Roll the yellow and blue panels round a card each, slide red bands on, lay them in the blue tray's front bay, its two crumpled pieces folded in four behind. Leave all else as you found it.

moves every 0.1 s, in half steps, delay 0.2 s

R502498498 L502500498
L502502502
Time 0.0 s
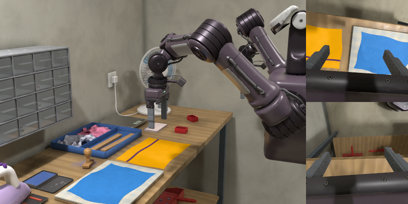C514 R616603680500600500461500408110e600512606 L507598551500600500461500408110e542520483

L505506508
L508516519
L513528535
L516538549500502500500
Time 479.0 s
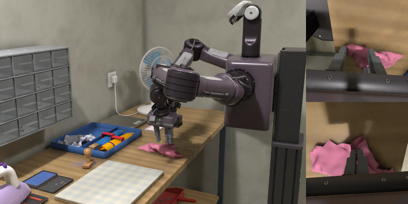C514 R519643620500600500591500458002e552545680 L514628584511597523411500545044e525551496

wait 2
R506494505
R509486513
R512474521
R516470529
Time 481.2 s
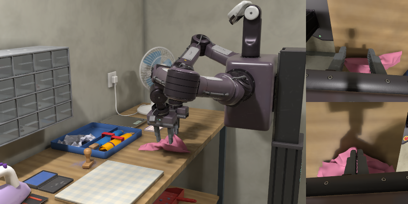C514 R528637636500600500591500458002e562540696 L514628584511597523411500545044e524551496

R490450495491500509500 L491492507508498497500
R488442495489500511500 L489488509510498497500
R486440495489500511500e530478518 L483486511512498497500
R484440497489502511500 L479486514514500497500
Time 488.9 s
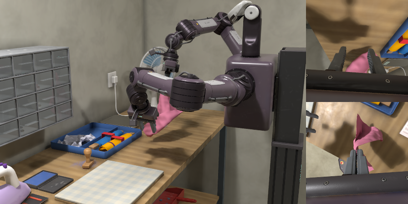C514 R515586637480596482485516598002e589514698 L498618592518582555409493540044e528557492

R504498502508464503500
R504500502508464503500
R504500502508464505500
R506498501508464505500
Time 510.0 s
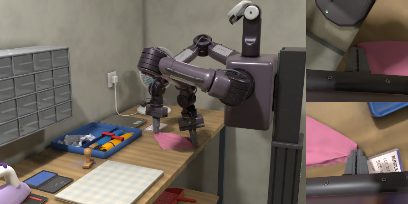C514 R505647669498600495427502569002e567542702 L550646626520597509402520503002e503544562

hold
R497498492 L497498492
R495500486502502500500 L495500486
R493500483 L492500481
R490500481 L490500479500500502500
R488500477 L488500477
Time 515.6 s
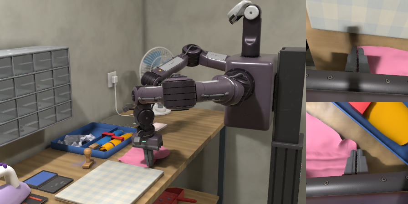C514 R485647630484598490471504596002e551552682 L498647570509598515409502541002e523558496

R486498495499502506500 L485498493
R488500495 L490498495500500502500
L496498498
R502498500500500502500 L500498500
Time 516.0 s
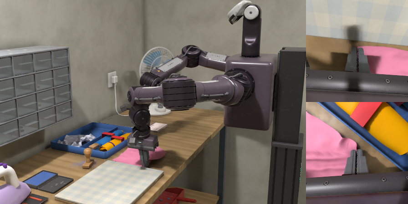C514 R481647629480597489471505596002e550553681 L494647569508598515409501541002e523558496

hold
R502498502
R504498502
R514500503500504498500 L506498501500504500500
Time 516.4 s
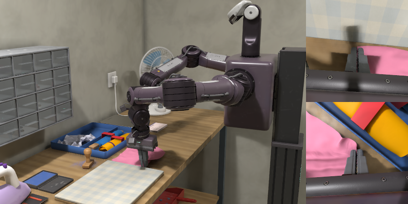C514 R481647629479597489471504596002e550553681 L494647569508599515409501541002e523558496

R527498506500508496500 L510498503500508502500
R539498507500510496500 L514498505500512502500
R545498508498512496500 L516498505500512500500e496492504
R549498510498514494500e512496521 L518498504500514500500e496492504
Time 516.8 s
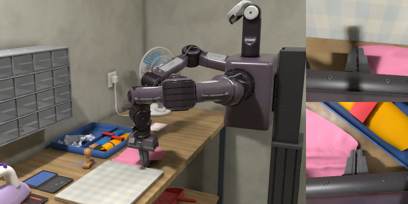C514 R485647630481598490475505597002e551553684 L495647569508599515411500546002e523558496

R551500510499514492500 L519498506502516502500e498494504
R557500507499516492500 L521498506502518502500e498498502
R561498507498518494500 L521498506500518502500
R561498509497518492500 L521498506500518502500
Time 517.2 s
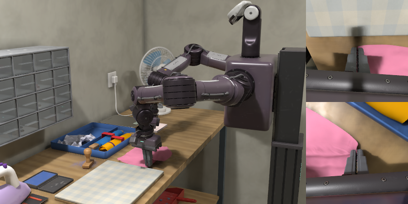C514 R496647631484598491486507599002e554552689 L499647570509598515417499556002e523557496

R563500507497518492500 L521498508502520502500
R563500505499520492500 L523500508502520500500
R562500503499520492500 L523500508500520500500
R562498501499518492500 L521498508500520502500
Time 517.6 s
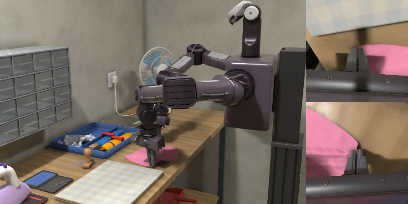C514 R510647633488599491501509600002e558552696 L503647572511598514426498568002e523557497

R560498501497518492500 L521498508502520502500
R560500499499518492500 L521498506502518502500
R558500497499518492500 L521498506502518500500
R554498497499516492500 L521498506502518500500
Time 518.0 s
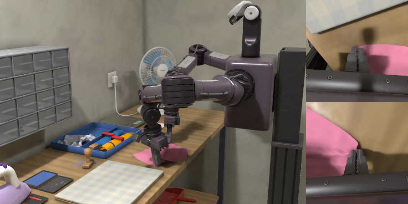C514 R523647633493599492516509598002e561554700 L507647573511598513437497578002e522557497

R552500498499516494500e507498507 L519498508502516502500
R550500496499516494500 L517498509500514502500
R546498496499514494500 L517500507500514500500
R540500497499512494500 L515500507500514500500
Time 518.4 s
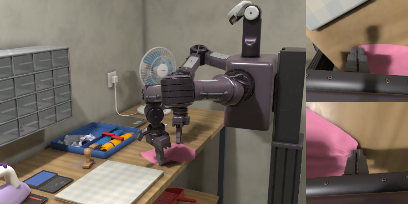C514 R534647632496600492528509596002e563554702 L511647575513598513447496585002e521556498

R534500495499512494500 L512498505502512500500
R530498495500510496500 L510498505502510500500
R526498496500508498500 L508498503500508500500
L506498503
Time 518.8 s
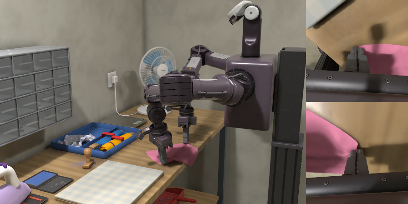C514 R541647631500600492537508593002e563555703 L513647576514598513455495589002e521556499

R506500499
hold
hold
hold
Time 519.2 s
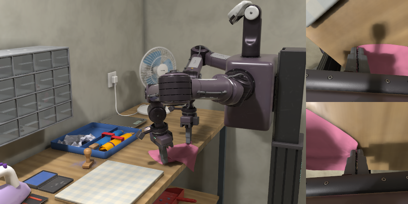C514 R543647631500600492538507592002e563555703 L514647577514598512457495590002e520556500

hold
hold
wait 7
R496500504 L496498502
R489500507 L489498507500500502500
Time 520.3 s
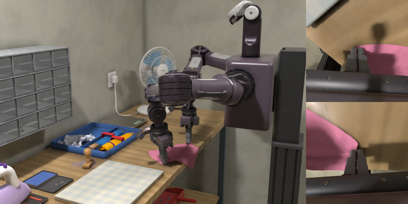C514 R543647631500600492538507592002e563555703 L514647576514598512457495590002e520556500

R485498509 L485500509
R483498511500498500500 L483500511e487488517
R481500512500498502500 L481498512500498502500
R477500512 L479498512
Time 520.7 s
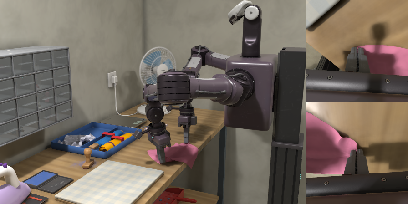C514 R539647633500600492537507592002e564555704 L510647578514598512457495590002e518554502

R473498514500498502500 L479498512
R471498516502498502500 L479498512500498500500
R469498517502496502500 L481498510500494500500
R467500517500494502500 L485498509500494502500
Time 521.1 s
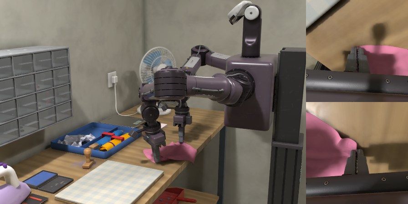C514 R533647636499600493536507593002e564555704 L505647581513598512455495589002e516553505

R465500519500492504500 L485498509500492502500
R463498519500490504500 L487498509500490500500
R461498519502488504500e493488489 L489498509500486500500
R459498517502486502500 L491498507500484500500
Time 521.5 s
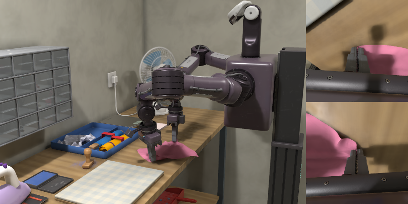C514 R525647639498600493530508595002e564554703 L501647582512598513450495586002e515553507

R461498515500482502500 L494498504498482500500
R465500515500480504500 L500500502498480498500
R467500513500478504500 L510500501498478498500
R467498509502478502500 L516498499496476500500
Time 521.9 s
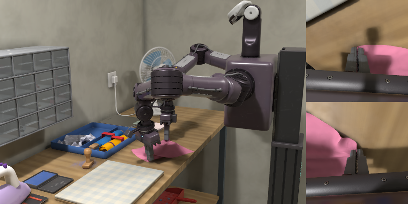C514 R516647643497600493517507598002e562552701 L499647583511598514438496578002e514553507

R468498507502478502500 L520498498496478500500
R470498507500476502500 L522498498498478498500
R474498504500476502500 L522498498498478498500e502494500
R478498502500478502500 L520500500496480500500e498494502
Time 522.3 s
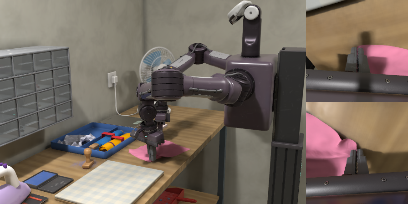C514 R508647644497600494500506600002e560551698 L503647583509599514425498567002e515554506

R480500502500480502500 L520498502498482500500
R480500502500482502500 L520498502498482498500
R484498499500484502500 L518500500498484498500
R488498499500486502500 L518500502498486500500
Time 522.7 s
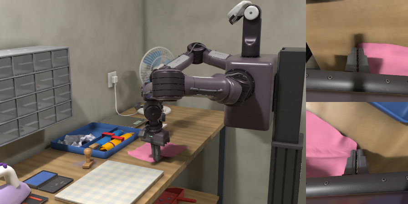C514 R503647644497600493484506599002e558551695 L507647583508599513416499555002e515554506

R490500499500486502500 L518498502498488500500
R490500499502486500500 L518498502498488500500
R492498499502490500500 L516498503500490500500
R496498498500492502500 L512500501500492500500
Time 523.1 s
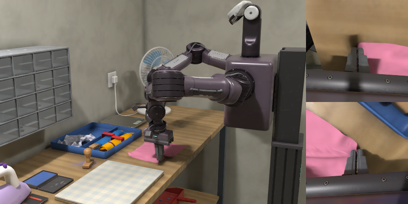C514 R500647644497600494474505596002e556550692 L510647584507599512411500546002e515554506

R498498498 L508500501
R500498500500498500500
R502500502
hold
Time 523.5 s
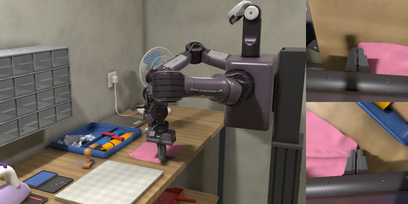C514 R499647644497600494470505595002e556550691 L512647584506599513410500543002e515554506

hold
hold
R502500502502500498514
R502502502506500498500
R502502500 L502498500
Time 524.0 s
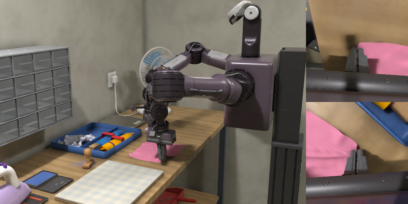C514 R499647644497600494470505595002e555550690 L512647584506599513410500543002e515554506

R502502500
hold
R504502502
hold
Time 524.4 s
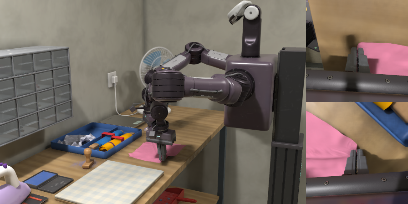C514 R499648644498600496470503595002e554550689 L512647584506599513410500543002e515554506

hold
hold
hold
hold
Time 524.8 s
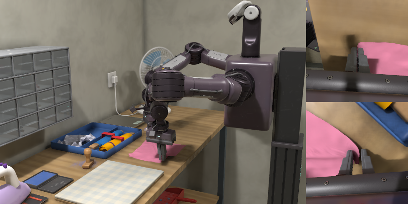C514 R499648644498600496470503595016e554550689 L512647584506599513410500543002e515554506

R502500502
hold
R501498506
R501498514
R498498526
R495496541
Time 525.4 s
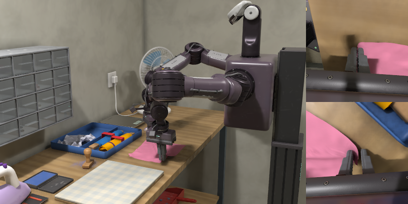C514 R498648644498600496470503595016e555550690 L512647584506599513410500543002e515554506

R500484544500494500506
R511468533500482500500
R525462512502472500509
R539472491502470500500
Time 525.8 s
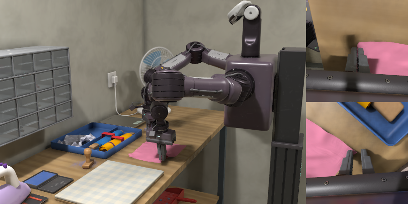C514 R498646652499600496466503594016e558547694 L512647584506599513410500543002e515554506

R552482474502470500500
R555486467500470500500e512476503
R557488467500470500505e510478501
R557488467502470500500
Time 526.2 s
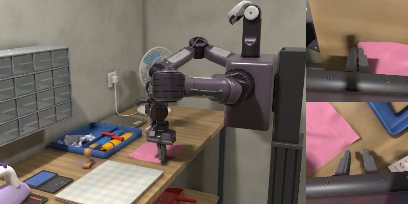C514 R507640650499600498446502584025e561542695 L512647584506599513410500543002e515555505

R555490465502470500500
R555494463500470500500
R555502463500470500500
R553512461502472500500
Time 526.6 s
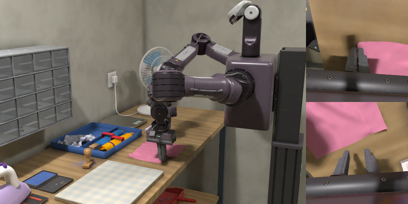C514 R519638642500600499428501569030e563538696 L512647584506599513410500543002e515554506

R549518460502474500500
R545518462502476498500
R538516471500480498500
R526510480500486500500
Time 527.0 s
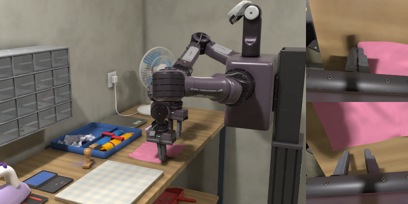C514 R529641633500600500415500553030e560539692 L512647584506599513410500543002e515554506

R517504491500492500500
hold
hold
hold
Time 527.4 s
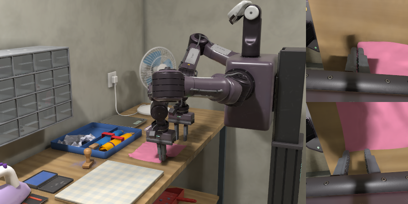C514 R534643630500600500410500545030e559539691 L512647584506599513410500543002e515554506

R502504498
R504510496
R505518494
R505522492
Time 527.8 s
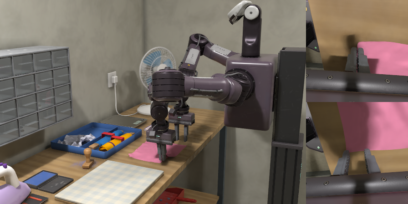C514 R534644629501600500411501545030e559540690 L512647584506599513410500543002e515554506

R503520494
R504512496
R504504500
hold
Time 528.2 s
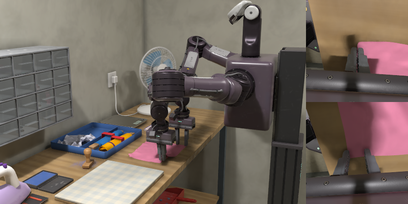C514 R535648627501600500411501545030e557543688 L512647584506599513410500543002e515554506

hold
R502500500
hold
R502502500
hold
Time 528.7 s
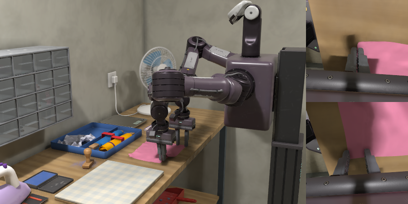C514 R535649627500600500411500545030e556543688 L512647584506599513410500543002e515554506

R502504502
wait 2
R502504502500500500492
hold
R504502502
hold
R502502500500500500492
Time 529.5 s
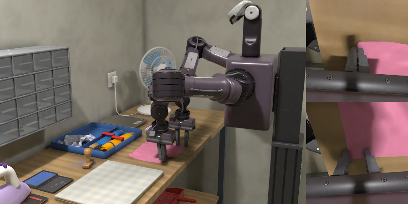C514 R535649627500600500411500545023e556543688 L512647584506599513410500543002e515554506

hold
R504504500500500500494
R504502502
R504502502500500500497
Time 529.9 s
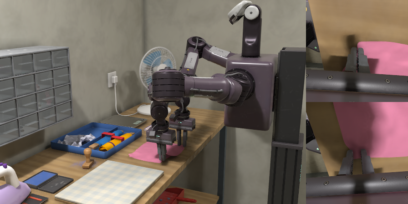C514 R535649627500600500411500545009e556543688 L512647584506599513410500543002e515554506

hold
R502504502500500500497
hold
hold
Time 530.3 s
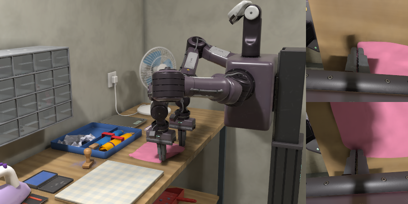C514 R535649627500600500411500545000e556543688 L512647584506599513410500543002e515554506

hold
R502496500500500500511
R502492500500500498540
R500492502500500500540
R496494504500500500540
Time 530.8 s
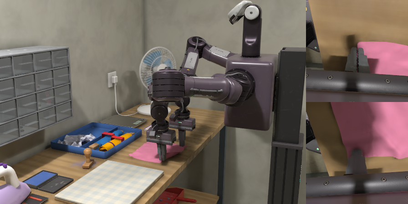C514 R535648627500600500411500545000e556543688 L512647584506599513410500543002e515554506

R496498504500500500532
hold
R500500502
hold
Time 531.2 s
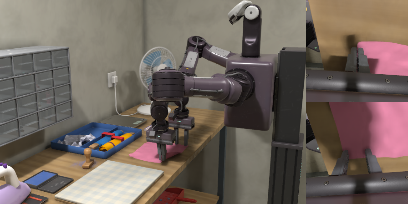C514 R534648628501600500411501545044e557543688 L512647584506599513410500543002e515554506

hold
R502498500
hold
R504500502
R508504503
R508506503
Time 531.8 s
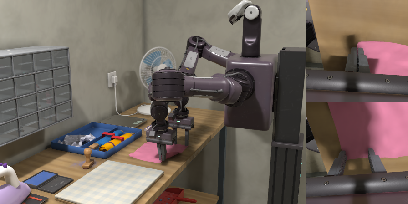C514 R534648628501600500411500545044e557543689 L512647584506599513410500543002e515554506

R508504501
R506502501
hold
hold
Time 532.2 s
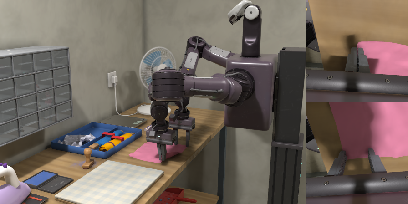C514 R535649628500600500411500545044e557543689 L512647584506599513410500543002e515554506

hold
hold
R504500502
hold
R502502502
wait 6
R502504502
hold
hold
R502504502500500500492
hold
R502502502
hold
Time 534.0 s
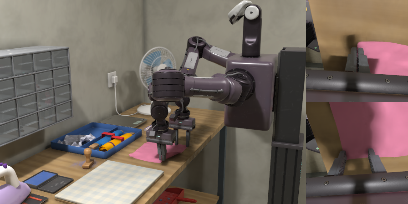C514 R535649628500600500411500545044e557543689 L512647584506599513410500543002e515554506

R502504502500500500492
hold
R504502500500500500492
hold
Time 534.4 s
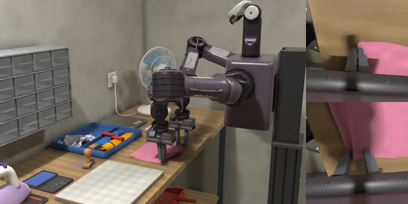C514 R535649629500600500411500545029e557543689 L512647584506599513410500543002e515554506

R504504502500500498492
hold
R504504500500500500495
hold
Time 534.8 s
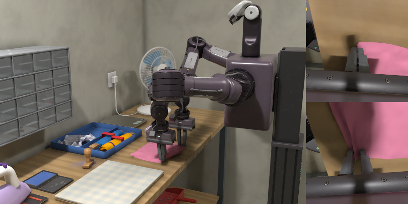C514 R535649629501600500411500545013e557543689 L512647584506599513410500543002e515554506

R504502502500500500497
hold
R502504502
hold
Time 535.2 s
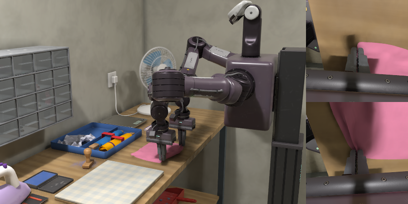C514 R535649629500600500411500545002e557543689 L512647584506599513410500543002e515554506

R502504502500500500497
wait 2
R502498502 L500492502
R500492502 L496486504
R496486502 L495480506498502500500
